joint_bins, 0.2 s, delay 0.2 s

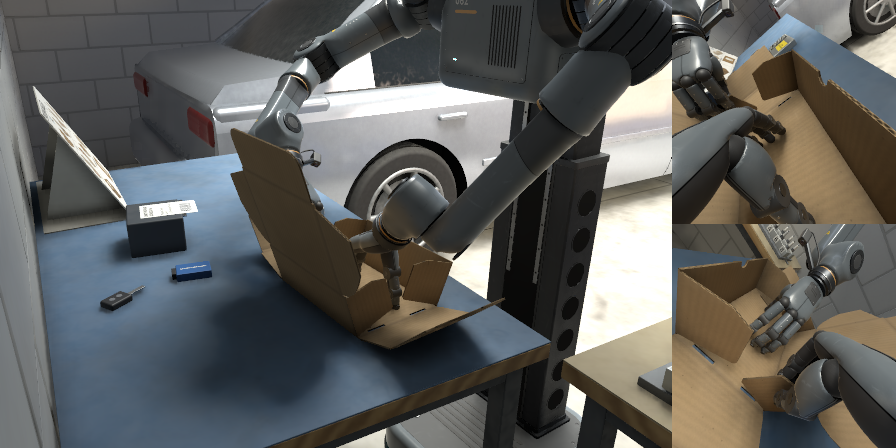R joints 41 51 -65 87 -78 34 102, 519 -43 867, 30 10 -95, -3 99 10, 0, tips 14 38 123, 24 51 125, 6 53 125, -14 66 125. L joints 71 58 -119 97 -12 13 71, 450 95 816, 2 -3 -100, -12 99 -3, 96, tips 17 13 121, 29 -106 123, 6 -108 124, -18 -107 121. Torso joints 726. Base. Camera 975 833 1306, -49 -79 -38, -85 53 -1

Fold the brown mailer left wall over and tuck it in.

125 130 127 133 122 120 127 1 128 128 128 128 128 128 128 128 128 128 128 128 128 128 128 128 128 128 128 236 128 128 128 128 128 128 128 128 128 128 128 128 128 128 128 128
